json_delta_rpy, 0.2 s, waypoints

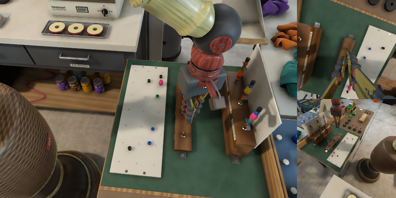R 676 -82 158, 0 0 -100, -99 -11 0, 5. Camera 514 -365 665, 9 57 -82, 99 -16 -1

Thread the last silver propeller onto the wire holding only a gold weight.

{"arm": {"position": {"x": 0.2, "y": 0.8, "z": -1.3}, "rotation": {"roll": 0.0, "pitch": 0.0, "yaw": -1.8}, "grip": 0.00}}
